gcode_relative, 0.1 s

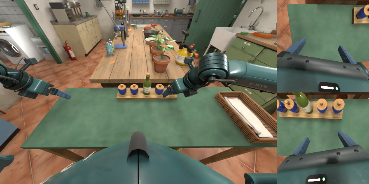R 424 -175 982, 43 12 -90, 28 -96 1, 96. L 411 382 984, 41 -11 -90, -25 -97 0, 110. Base. Head 0 45. Camera 111 0 1299, 71 0 -71, 0 -100 0

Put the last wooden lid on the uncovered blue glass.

T1 G91 G1 X-2.1 Y-14.5 Z-0.8 A0.2 B0.3 C0.0 S102.3
